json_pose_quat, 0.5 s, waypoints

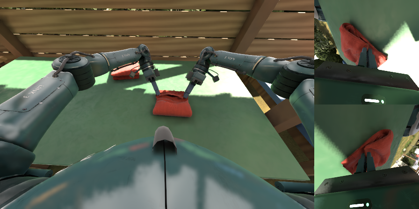R 483 -124 39, -53 41 -74, -81 0 58, 4. L 498 20 38, -54 -41 -74, 81 0 -59, 4. Base. Head 3 52. Camera 105 4 434, 62 3 -78, 5 -100 0
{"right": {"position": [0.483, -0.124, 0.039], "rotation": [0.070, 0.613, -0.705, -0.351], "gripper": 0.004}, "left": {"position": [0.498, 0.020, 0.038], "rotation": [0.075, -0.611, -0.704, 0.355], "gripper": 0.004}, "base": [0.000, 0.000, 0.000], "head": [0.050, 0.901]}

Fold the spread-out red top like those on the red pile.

{"right": {"position": [0.489, -0.124, 0.039], "rotation": [0.048, 0.624, -0.707, -0.329], "gripper": 0.015}, "left": {"position": [0.504, 0.020, 0.038], "rotation": [0.051, -0.623, -0.706, 0.333], "gripper": 0.019}}
